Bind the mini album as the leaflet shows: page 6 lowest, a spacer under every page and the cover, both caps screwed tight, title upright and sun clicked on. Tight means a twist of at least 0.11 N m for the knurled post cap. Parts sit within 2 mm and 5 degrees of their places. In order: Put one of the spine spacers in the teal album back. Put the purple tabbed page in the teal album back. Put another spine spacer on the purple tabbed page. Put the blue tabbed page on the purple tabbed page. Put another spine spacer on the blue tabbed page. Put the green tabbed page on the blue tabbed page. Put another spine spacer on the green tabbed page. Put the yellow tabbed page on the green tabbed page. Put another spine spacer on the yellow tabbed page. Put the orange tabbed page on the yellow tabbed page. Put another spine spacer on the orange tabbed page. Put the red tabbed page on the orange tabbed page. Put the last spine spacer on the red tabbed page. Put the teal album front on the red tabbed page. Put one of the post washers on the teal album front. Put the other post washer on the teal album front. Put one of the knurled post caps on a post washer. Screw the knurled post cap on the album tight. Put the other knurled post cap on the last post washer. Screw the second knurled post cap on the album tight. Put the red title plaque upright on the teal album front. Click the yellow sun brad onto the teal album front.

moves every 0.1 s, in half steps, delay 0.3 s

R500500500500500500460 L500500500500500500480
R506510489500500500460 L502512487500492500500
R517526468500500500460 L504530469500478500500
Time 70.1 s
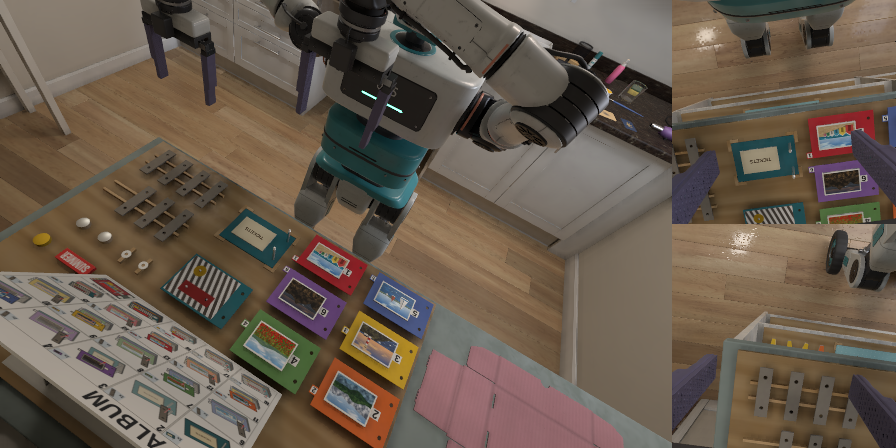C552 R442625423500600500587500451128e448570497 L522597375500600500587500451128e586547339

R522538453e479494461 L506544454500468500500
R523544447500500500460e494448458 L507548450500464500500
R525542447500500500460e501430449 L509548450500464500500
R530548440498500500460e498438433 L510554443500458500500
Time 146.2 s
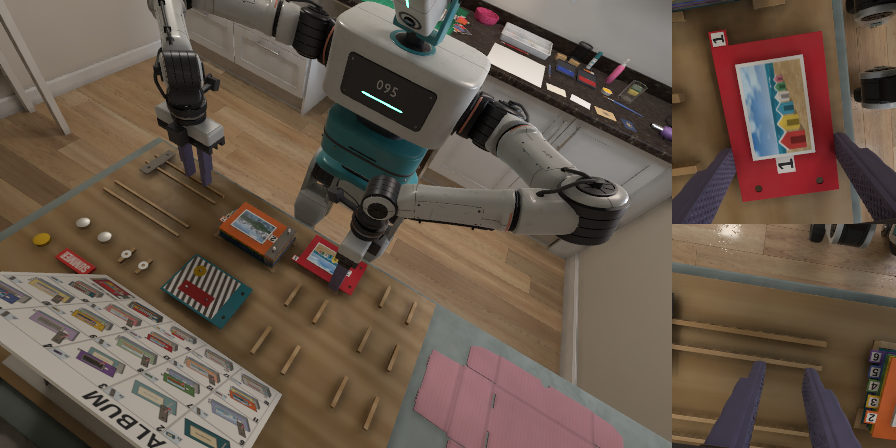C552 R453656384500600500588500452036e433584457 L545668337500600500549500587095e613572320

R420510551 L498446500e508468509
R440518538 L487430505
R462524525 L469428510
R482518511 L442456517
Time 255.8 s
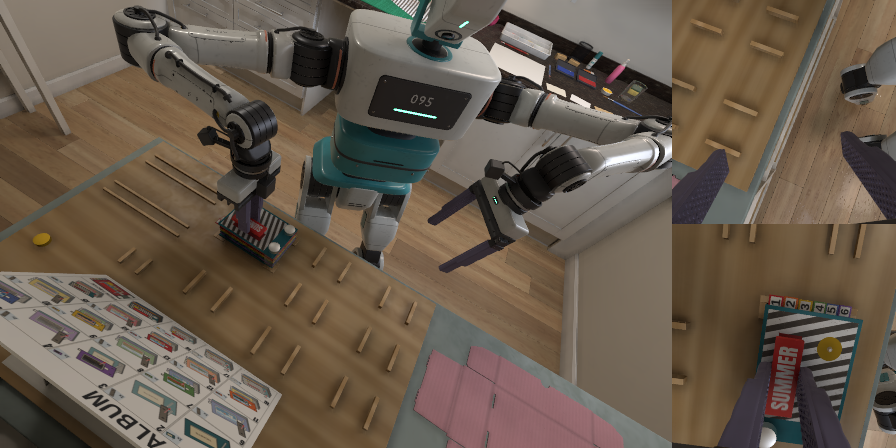C552 R488654353500600500550500587025e433590403 L589635341465594500498499600109e681569371

R500512498
R500508498
hold
R500508500
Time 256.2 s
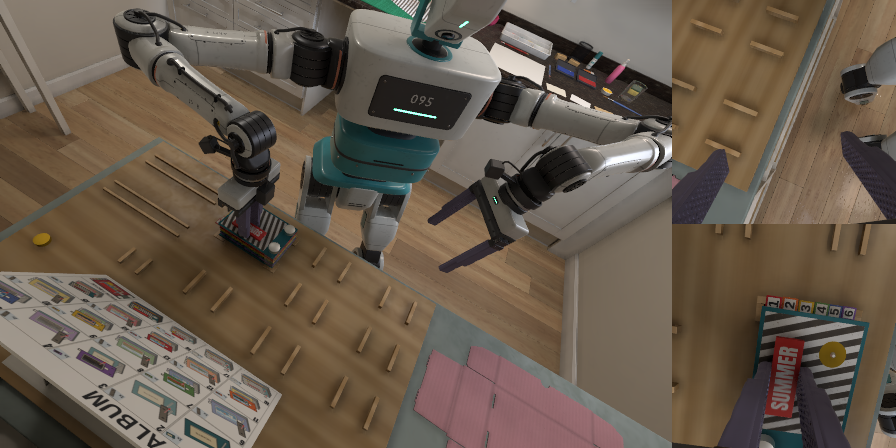C552 R488659353500600500550500587025e433591404 L589635341465594500498499600109e681569371

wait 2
R500504500
R500500500
R500498500
R500496500
hold
R500498498500500500500
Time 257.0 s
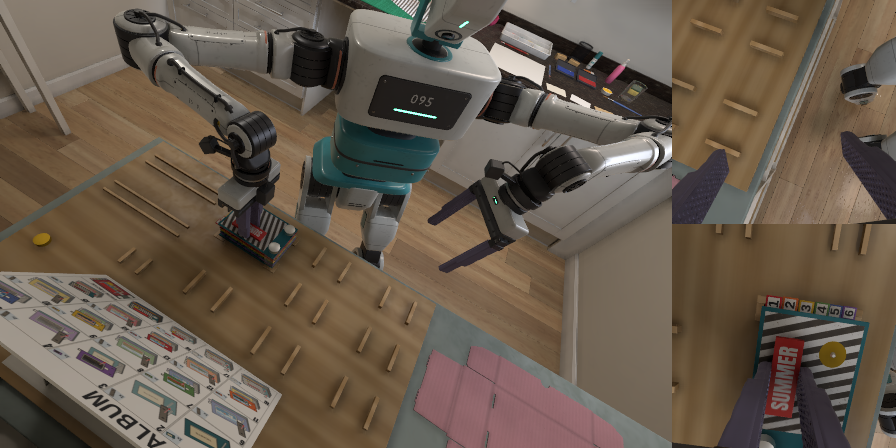C552 R488658353500600500550500587025e433591404 L589635341465594500498499600109e681569371

hold
hold
hold
hold
R500500500
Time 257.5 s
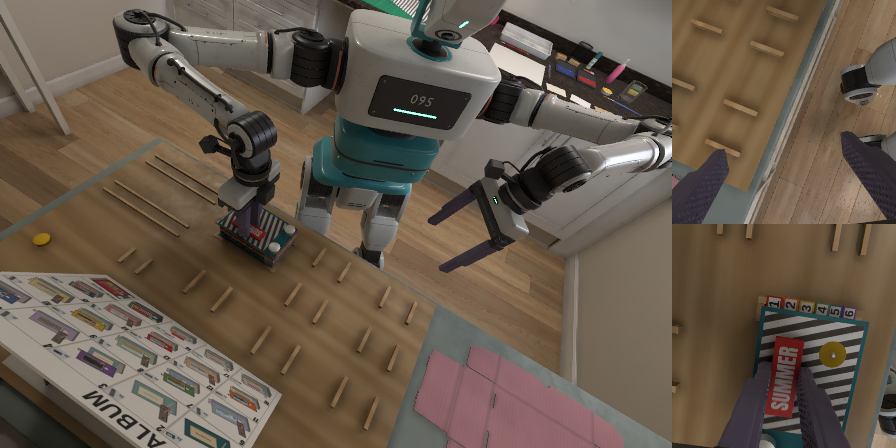C552 R488658353499600500550500587025e433591403 L589635341465594500498499600109e681569371

R500502500500502500514
R500502500500502500510
hold
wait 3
R500498502
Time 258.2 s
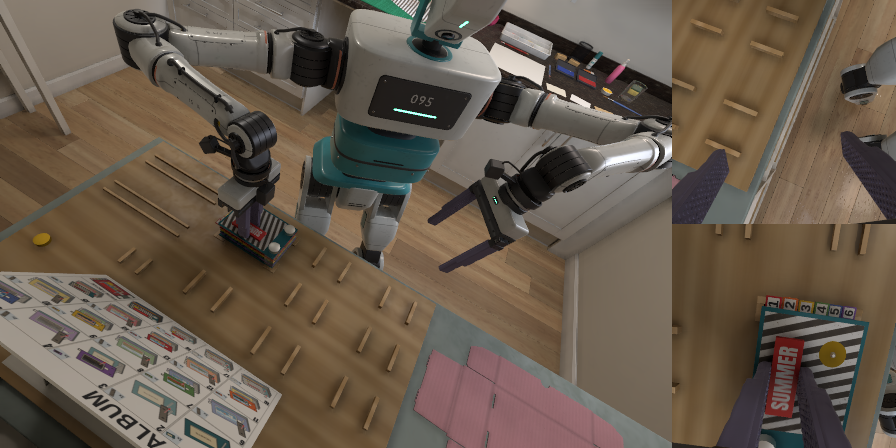C552 R488658353500600500550500586037e433591403 L589635341465594500498499600109e681569371

R500486500
R498472498
R481460497502504500500
R456458494502510500505
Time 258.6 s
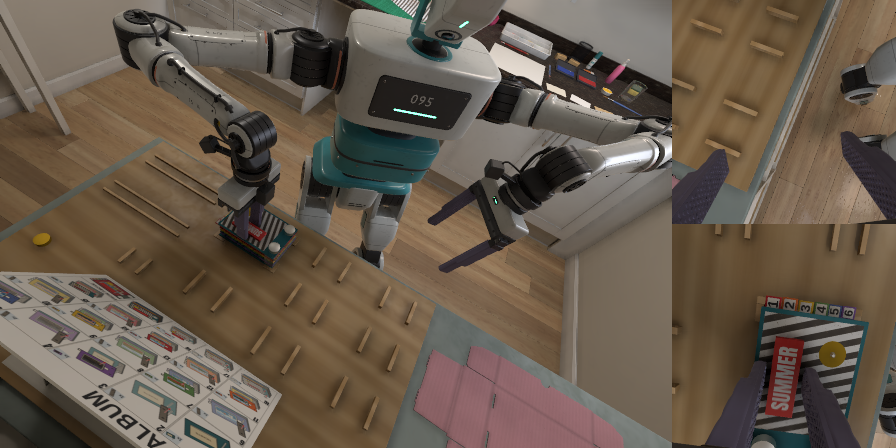C552 R488657353499600500550500586035e433590403 L589635341465594500498499600109e681569371

R427476489500516500500
R406498487500520500500
R395510485500522500500
R394512485500524502500
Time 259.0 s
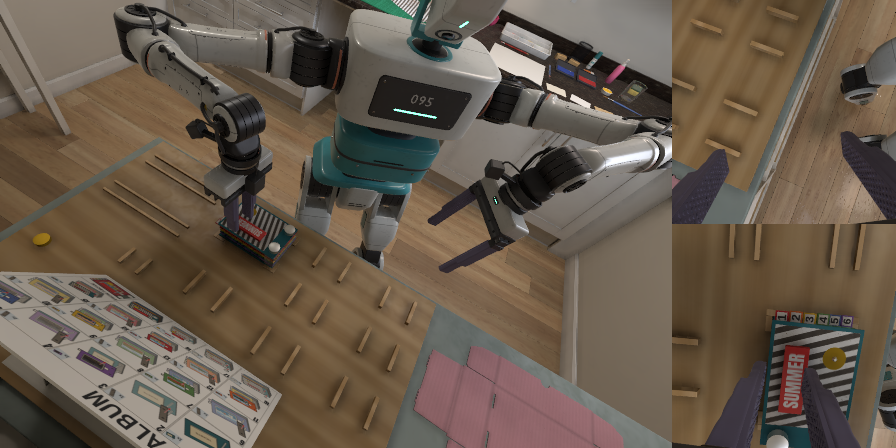C552 R482650351500600500555500584035e433590406 L589635341465594500498499600109e681569371

R395510485498524502500
R395508485498524502500
R393508483500524502500
R395510483500522502500
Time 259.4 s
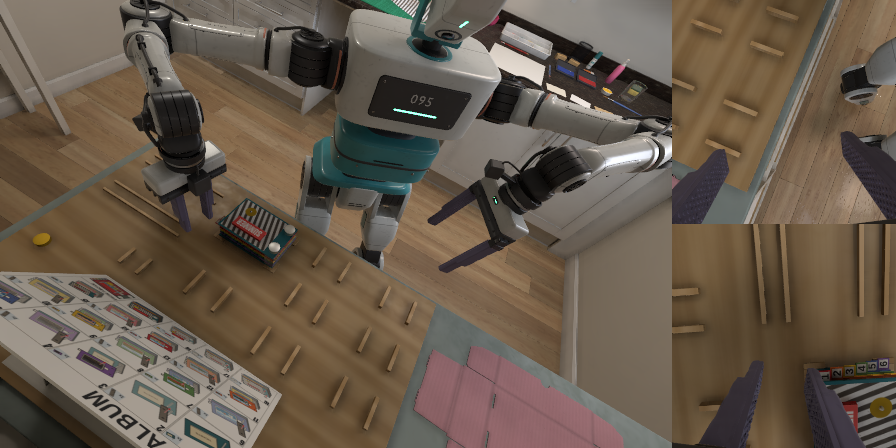C552 R459652349500600501568499573040e431591417 L589635341465594500498499600109e681569371

R395510483498522502500
R395510485498524502500
R395510485498524502500
R395510483498522502500
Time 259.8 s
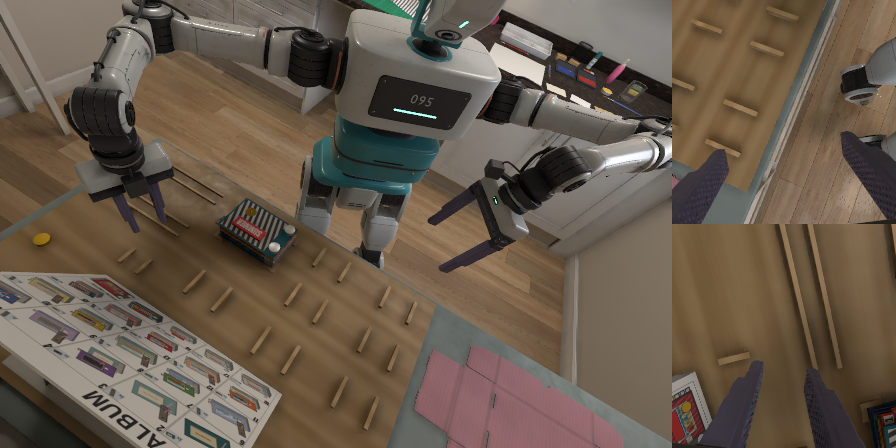C552 R436654345500600501580499560040e431592420 L589635341465594500498499600109e681569371

R395510481498522502500
R395510481500524502500
R397510482500524502500e510492441 Le500500500
R405514483498522502500
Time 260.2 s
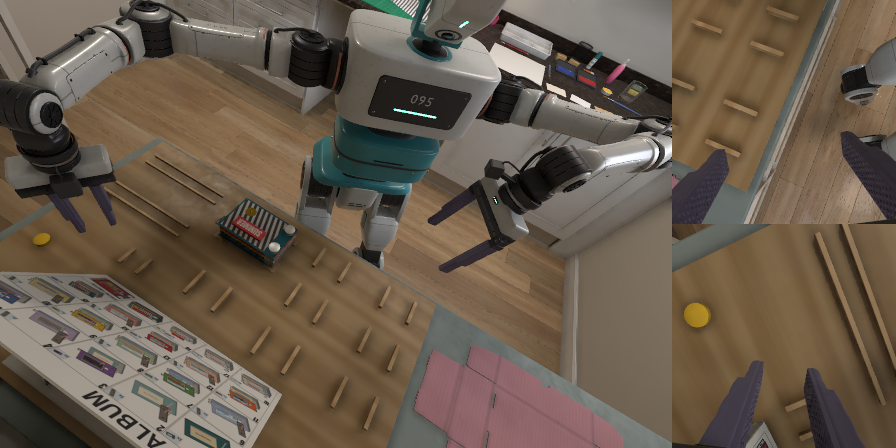C552 R413656343501600500589499545040e431591416 L589635341465594500498499600109e681569371

R428518485498516502500
R455526490501508504500
R479516494499504504500
hold
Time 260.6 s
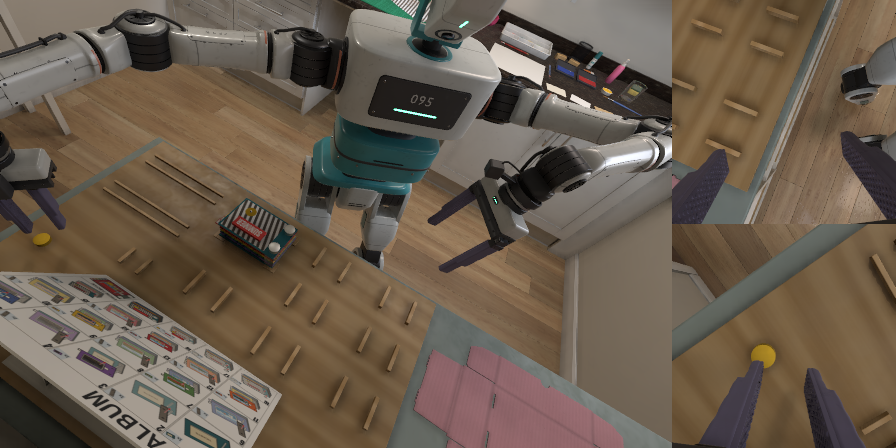C552 R392659340501600500596499529040e433590404 L589635341465594500498499600109e681569371

R500500498
hold
R500504498
R502520498
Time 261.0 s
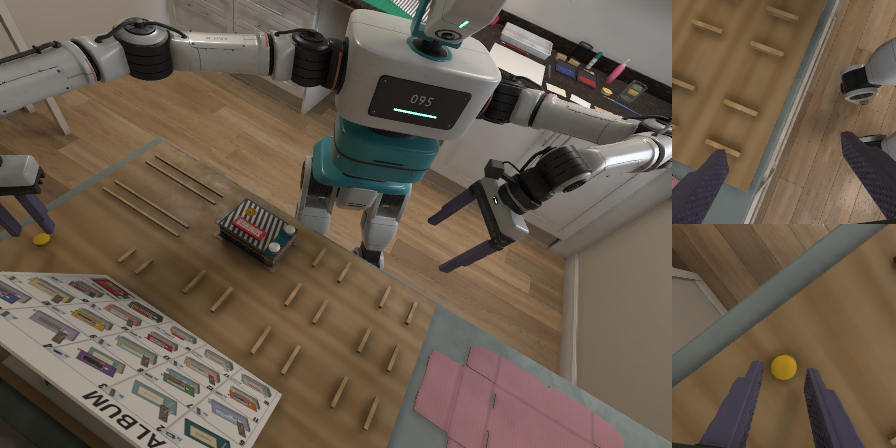C552 R388661339500600500596500527040e435591398 L589635341465594500498499600109e681569371

R502536498
R500540498
R500534500
R500520500
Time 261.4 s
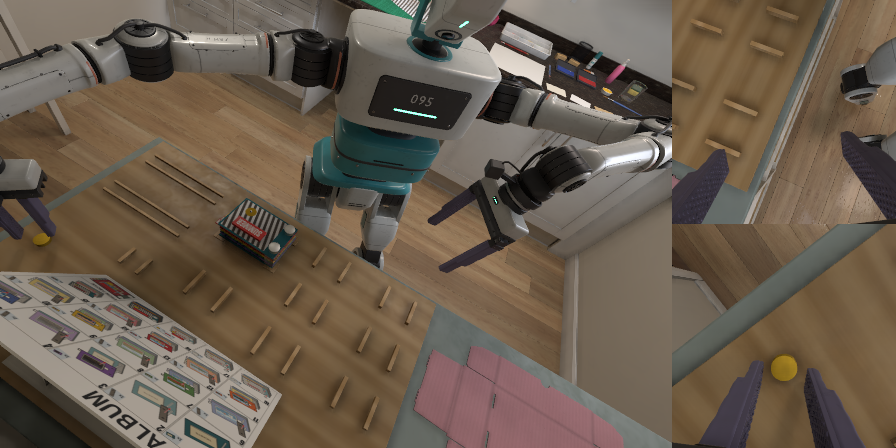C552 R388665339500600500596500527040e435593397 L589635341465594500498499600109e681569371

hold
hold
R500500500500500500460
R500500500
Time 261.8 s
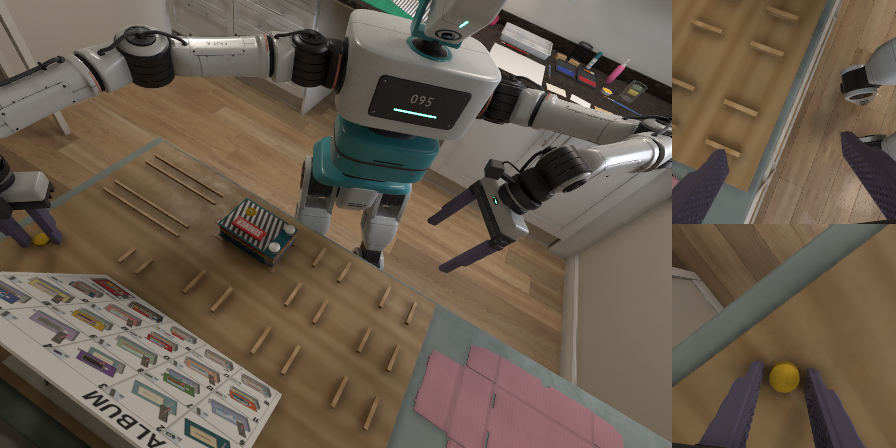C552 R388670339500600500596500527040e435594397 L589635341465594500498499600109e681569371

hold
hold
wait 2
R500496500
R500480500
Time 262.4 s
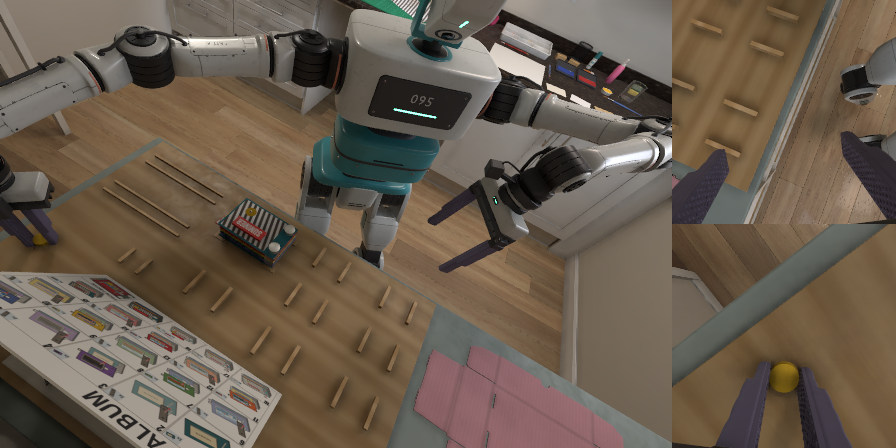C552 R388670338500600500596500527027e435594397 L589635341465594500498499600109e681569371

R504460501
R524448508
R549446513
R575462523
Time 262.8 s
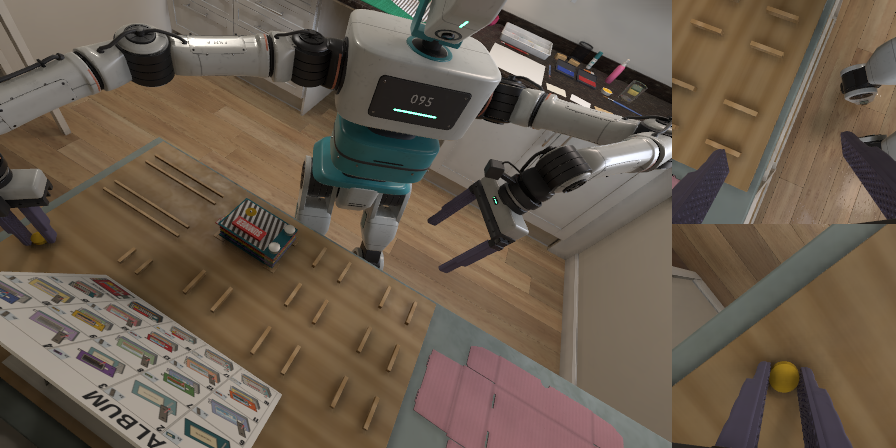C552 R388666339500600500596500527027e435593398 L589635340465594500498499600109e681569371

R595482527
R603492530
R603492530
R603492530
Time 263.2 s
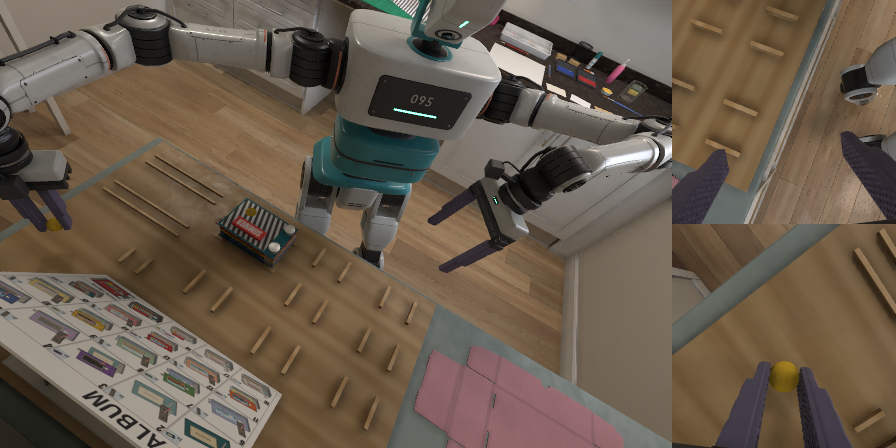C552 R400658342498600499596502527027e432591409 L589635341465594500498499600109e681569371

R605494529
R605494529e501506528
R605492529e500510520 Le502504500
R603492530
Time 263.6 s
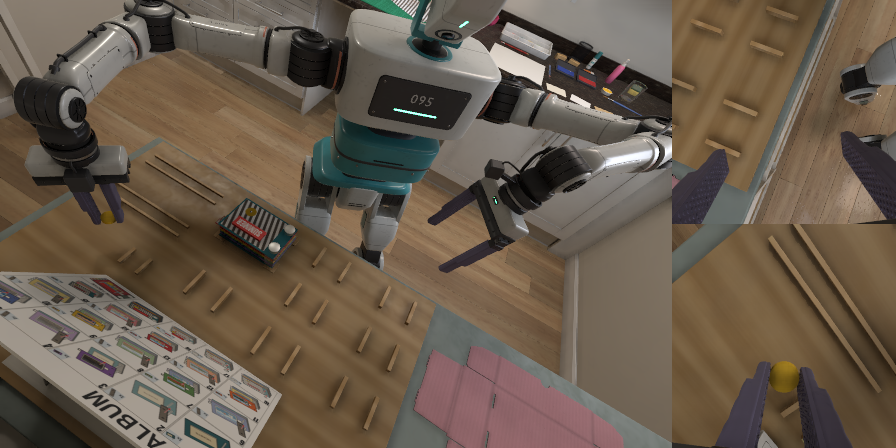C552 R425656349498600499596502527027e431592424 L589635341465594500498499600109e681569371

R603492528501502496500
R603494530
R605494529
R605494529
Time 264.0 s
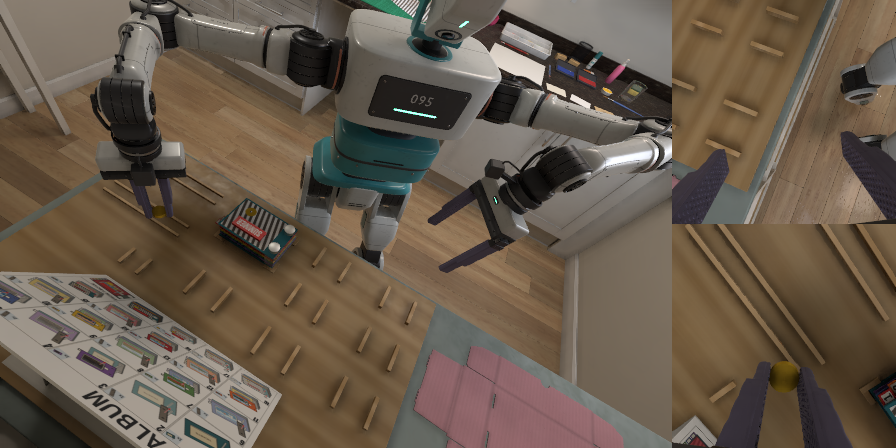C552 R445654354498600499596502527027e431593428 L589635341465594500498499600109e681569371

R605492529
R603492530
R596494527
R577502522
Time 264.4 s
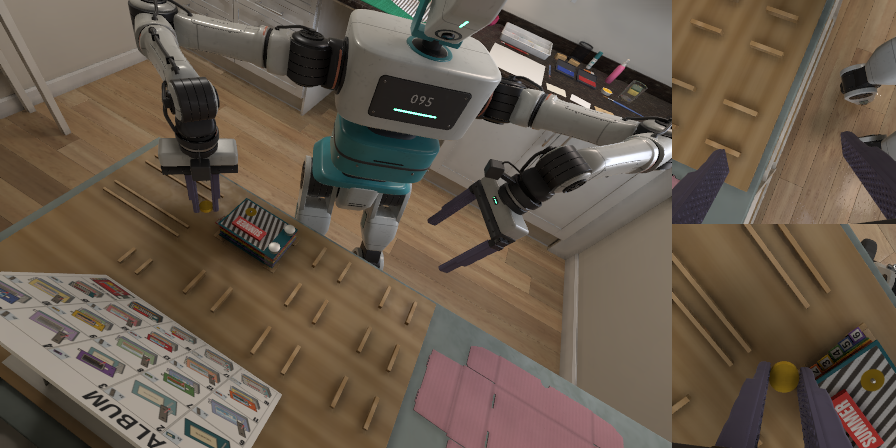C552 R470652361499600499597501526027e431592425 L589635341466594500498499600109e681569371

R554508515
R528508507
hold
hold
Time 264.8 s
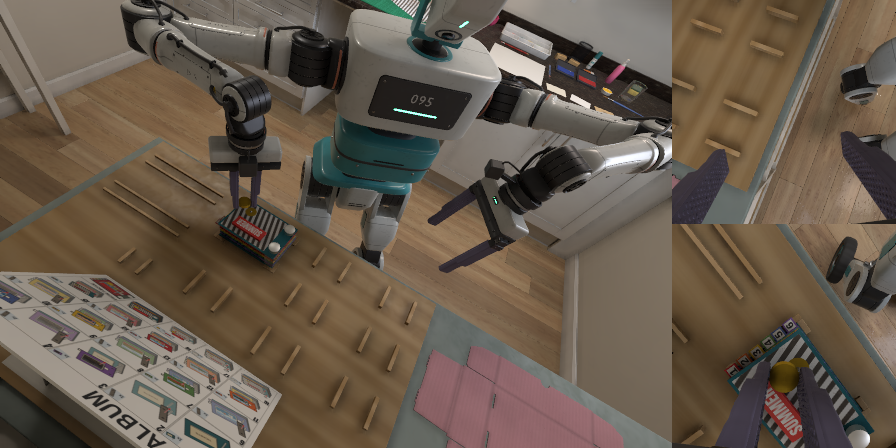C552 R486652365499600499597501526027e431591416 L589635341466594500498499600109e681569371

hold
hold
hold
hold
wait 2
